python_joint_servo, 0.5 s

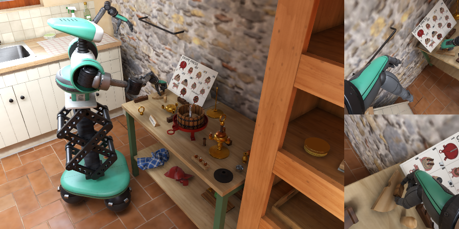R joints 73 -3 -92 58 35 -47 36, 579 156 775, 19 -12 -97, 75 66 6, 22, tips 15 22 124, 16 75 125, 6 43 70, -10 41 62, -21 39 56. L joints -1 81 56 109 88 -102 12, 377 461 1192, 0 0 -100, -100 0 0, 96, tips 15 12 123, 21 -106 124, 4 -106 125, -13 -107 122, -28 -104 102. Torso joints 245. Base. Camera 40 -1794 1889, 25 80 -55, 95 -31 -1
right.servo_j([1.274, -0.058, -1.602, 1.014, 0.619, -0.816, 0.621])
right.gripper.move(0.022)
right.move_thumb(0.015, 0.022, 0.124)
right.move_index(0.016, 0.075, 0.125)
right.move_middle(0.006, 0.043, 0.070)
right.move_ring(-0.010, 0.041, 0.062)
right.move_little(-0.021, 0.039, 0.056)
left.servo_j([-0.019, 1.416, 0.985, 1.903, 1.530, -1.788, 0.208])
left.gripper.move(0.096)
left.move_thumb(0.015, 0.012, 0.123)
left.move_index(0.021, -0.106, 0.124)
left.move_middle(0.004, -0.106, 0.125)
left.move_ring(-0.013, -0.107, 0.122)
left.move_little(-0.028, -0.104, 0.102)
torso.move(0.245)
base.move(0.000, 0.000, 0.000)

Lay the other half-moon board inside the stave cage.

right.servo_j([1.295, -0.040, -1.586, 1.058, 0.631, -0.850, 0.616])
right.gripper.move(0.008)
right.move_thumb(0.016, 0.030, 0.123)
right.move_index(0.016, 0.067, 0.124)
right.move_middle(0.006, 0.043, 0.065)
right.move_ring(-0.010, 0.041, 0.058)
right.move_little(-0.021, 0.040, 0.052)
left.servo_j([-0.019, 1.415, 0.986, 1.904, 1.529, -1.789, 0.209])
